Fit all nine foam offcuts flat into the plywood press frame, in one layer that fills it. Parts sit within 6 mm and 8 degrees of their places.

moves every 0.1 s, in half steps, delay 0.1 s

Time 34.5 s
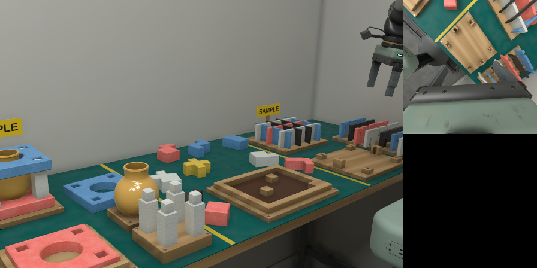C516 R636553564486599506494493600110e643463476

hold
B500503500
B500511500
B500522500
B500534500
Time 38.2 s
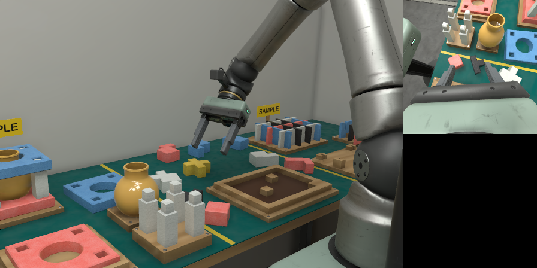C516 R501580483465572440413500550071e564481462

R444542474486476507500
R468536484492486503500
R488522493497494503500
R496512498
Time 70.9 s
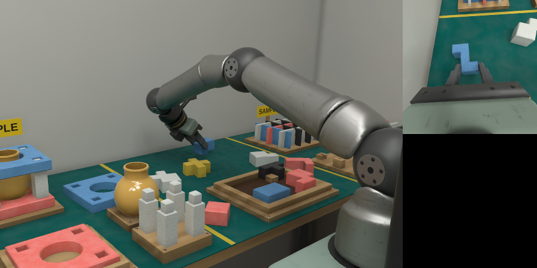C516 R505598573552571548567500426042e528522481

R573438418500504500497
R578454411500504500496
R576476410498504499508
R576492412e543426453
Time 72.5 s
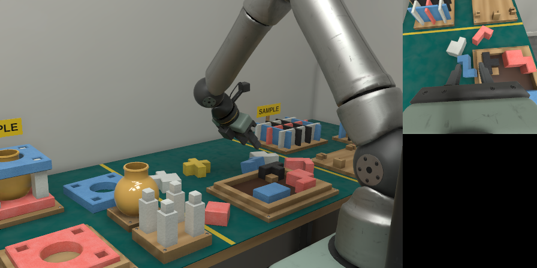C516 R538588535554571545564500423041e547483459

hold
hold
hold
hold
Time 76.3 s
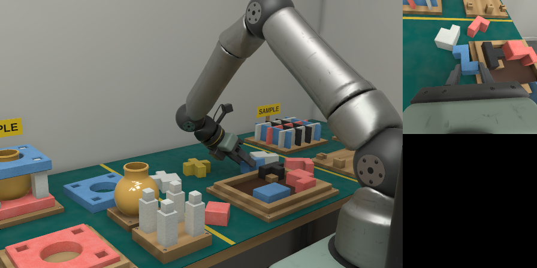C516 R536602536571564529552479417043e536500471

R505446493502500501500
R519442480505498504500
R536450461508494506500
R552468442512492507500
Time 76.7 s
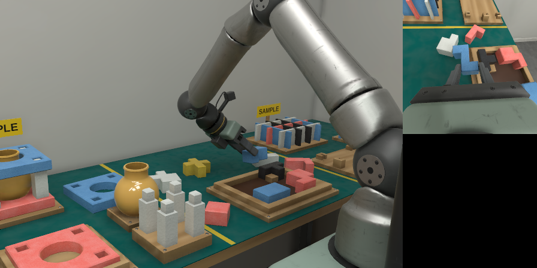C516 R539592532570565531554482417042e541488463

R560486428513490510500
R563500427515490511500
R559508431513490510500
R540514450508494508500
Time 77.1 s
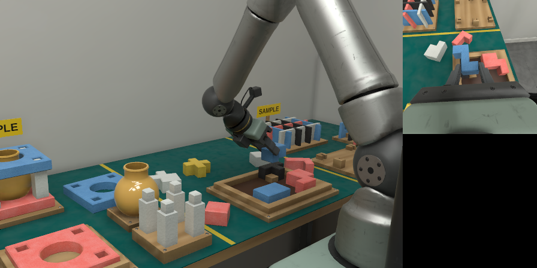C516 R552589517562565544561496421042e549476449

R525518471505498504500
R511516489
R502508496500500500500
hold
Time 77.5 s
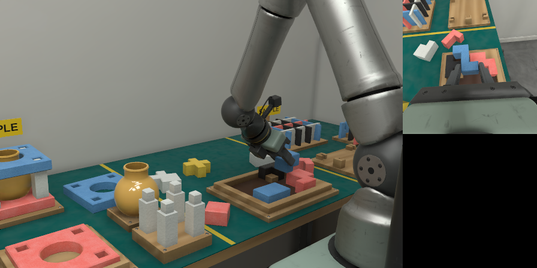C516 R557592512559565547563500422042e550475448

R500502500
hold
hold
R499502502
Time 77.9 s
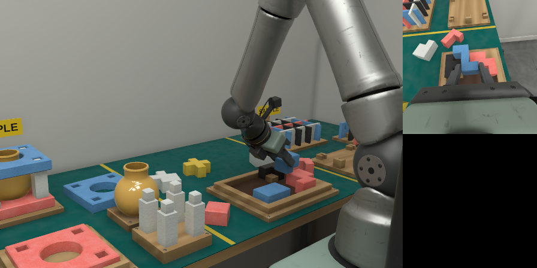C516 R557593511559566547562500422042e550476448

R499508502
R499516502e498508516
R499524502
R500528500
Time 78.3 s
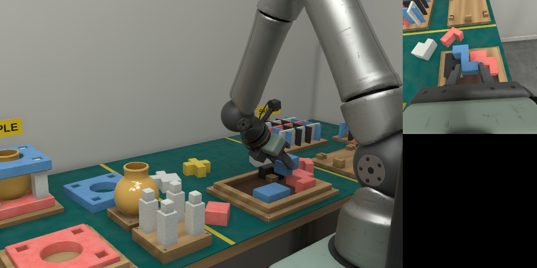C516 R557596512559566547562500422042e549477451

R500528500
R500526500
R500522500
R500514500
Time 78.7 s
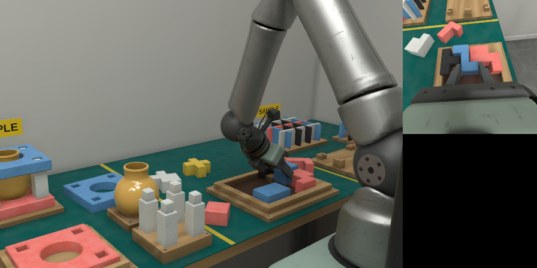C516 R557602512559566547562500422042e546481455

R500508500
hold
hold
hold
R500500500500498500519
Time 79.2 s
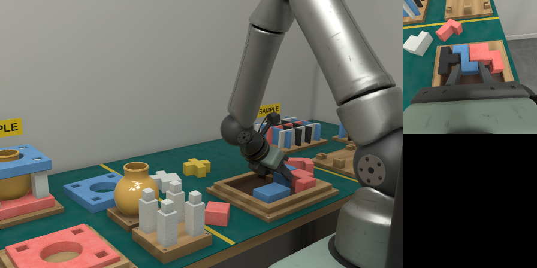C516 R557603512559566547562500422042e545481455

hold
hold
hold
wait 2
R500490500
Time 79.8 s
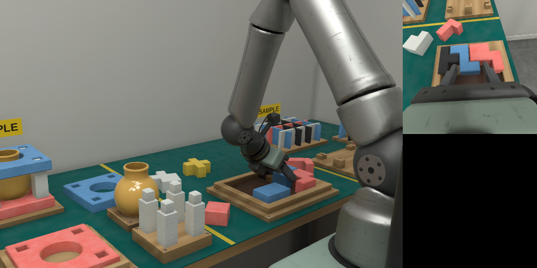C516 R557603512559566548563500422061e545481455

R501478503500502500500
R506462511500506500500
R513450525501512498500
R528460553502526496500
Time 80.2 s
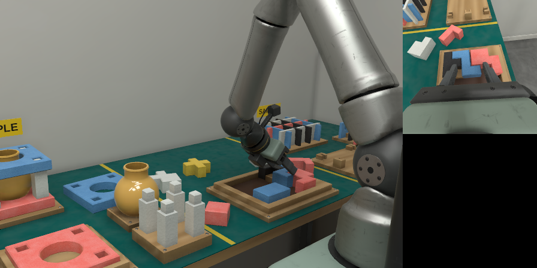C516 R558595515561565545559500420061e549478452

R540480580502540494484
R548494598503548493500
R553496602504550491500
R552502600503548493500
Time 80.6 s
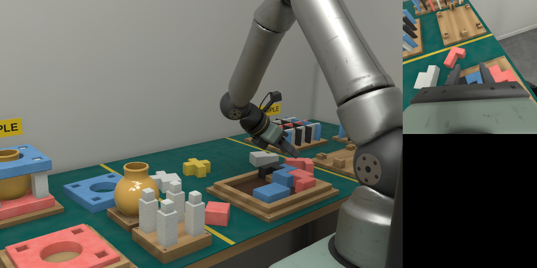C516 R568592534576561522529499404045e549488467

R548508594503546493500
R534514570502534494500
R520520545502520496500
R509516521503508499500
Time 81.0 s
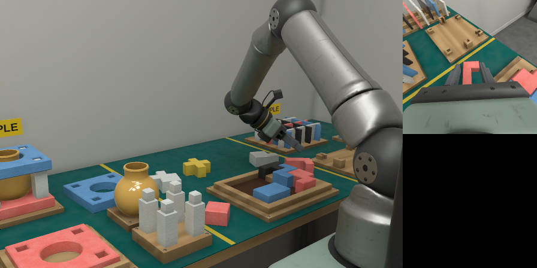C516 R576595550582558501502499400045e549504482

R503512508503502499500
hold
hold
R498498499500500500500
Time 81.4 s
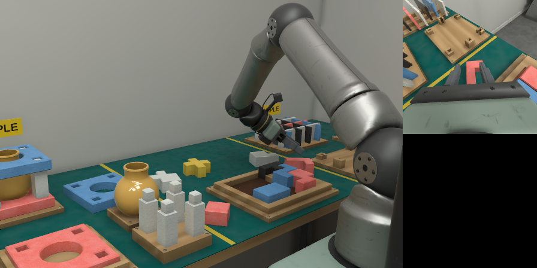C516 R577597551582557501501500400045e549506483

hold
R500502500
R500510500
R498518499e505512509
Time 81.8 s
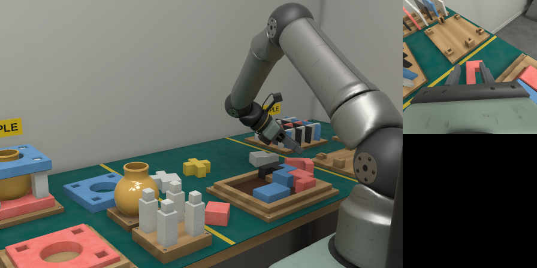C516 R577597551582557501501500400045e549507483

R497526501
R499532502
R500530500
R500524500
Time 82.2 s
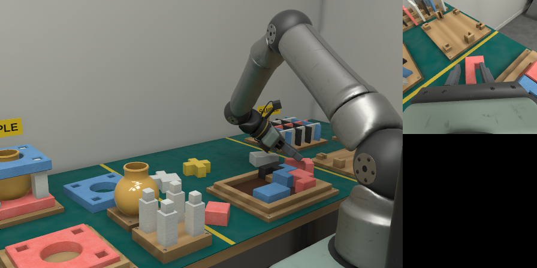C516 R576603551582557501501500400045e549510485

R500514500
R500508500
R500502500
hold
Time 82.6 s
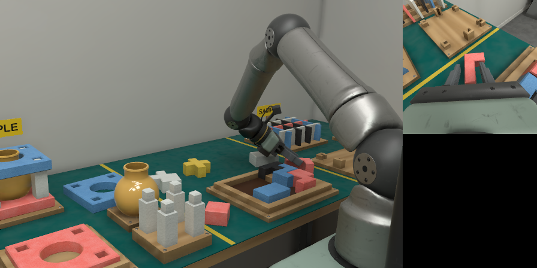C516 R576606551582557501501500400045e548512486

R500500500500500500475
hold
hold
hold
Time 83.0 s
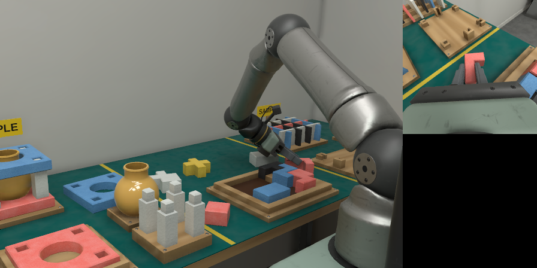C516 R576606551582557501501500400023e548512486

hold
R500500500500500500496
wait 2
R500494500
R496484498
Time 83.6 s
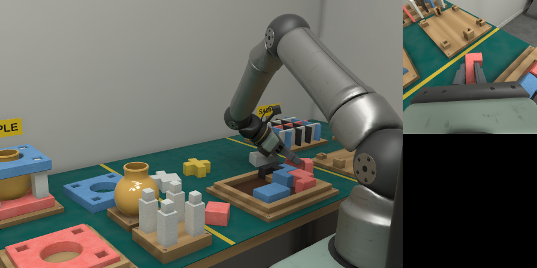C516 R576606551582557501501500400021e548511486

R487464490500494500500
R475444477500486500500
R455434457500476500500
R437440443500468500500
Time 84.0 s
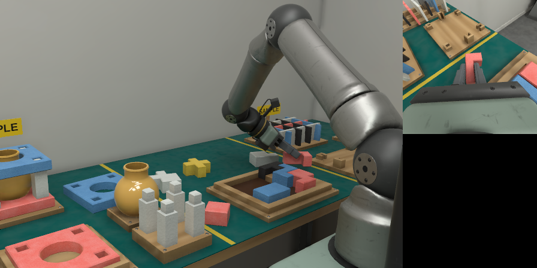C516 R572596547582557507508500400020e547500477

R424458434498464499500
R421478430498462499500
R420492428500460500500
R420498428500462500500
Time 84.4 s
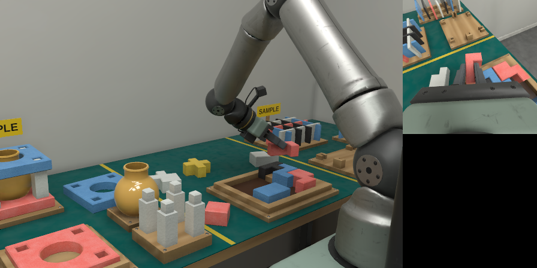C516 R555588532577557530536500407020e542487461

R422504433500464500500
R431510441500468500500e487482464
R451514456500476500500
R471518475500486500500
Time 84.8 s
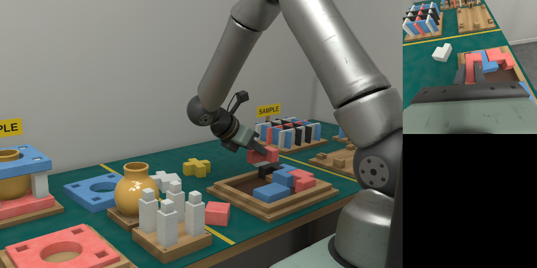C516 R540590518566557549559500420020e539483453

R487516490
R499510497
hold
hold
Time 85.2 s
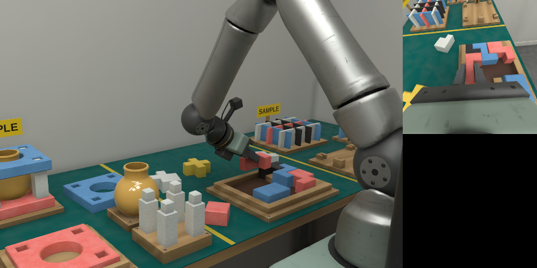C516 R537592516564557552563500422020e537484453

hold
R497504501497500501500
R497508501
R500516500
R500524500
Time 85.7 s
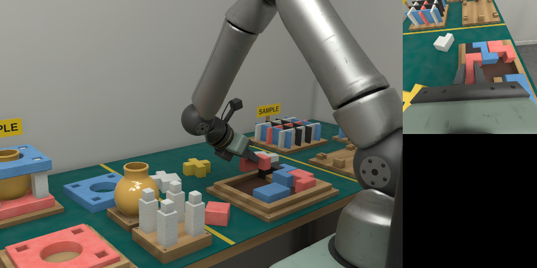C516 R537594516564558551563500422020e537485454

R500528500
R500530500
R500526500
R500522500
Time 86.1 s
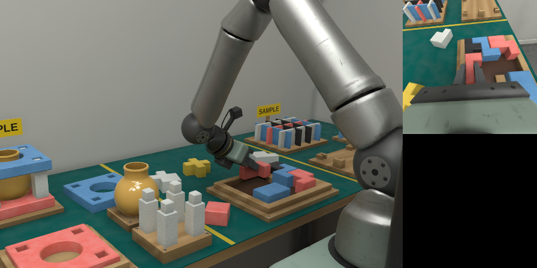C516 R537600516564558551563500422020e534488457

R500514500
R498508499
hold
hold
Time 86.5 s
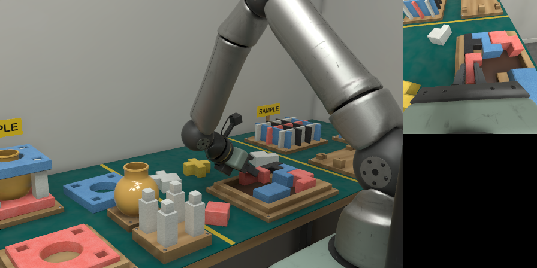C516 R537603516564558551563500422020e533490458

hold
R500500500500500500515
hold
hold
hold
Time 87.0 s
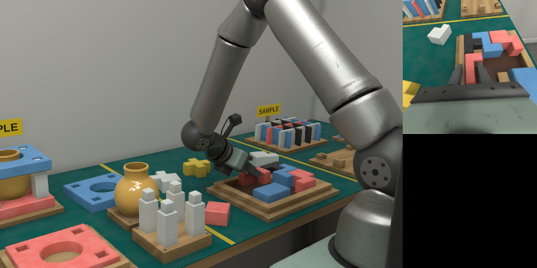C516 R537603516564558551563500422035e533490458

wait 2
R502492501
R500480500
R496462500500498500500
R489448500497494501500
